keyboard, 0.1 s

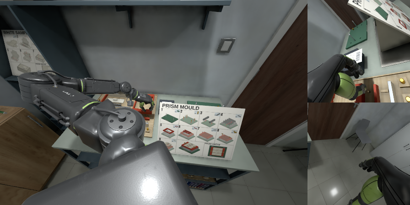R 438 221 -302, 0 100 0, 91 0 42, 96, tips 15 -12 123, 21 106 124, 4 106 125, -13 107 122, -28 104 102. L -41 504 471, 8 100 3, -96 8 -26, 22, tips 15 -28 124, 24 -65 125, 6 -65 126, -10 -40 66, -21 -39 60. Base. Head 66 43. Camera 1432, 0 68 73, 100 0 0

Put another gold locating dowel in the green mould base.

L> a5 f2 s10 e4
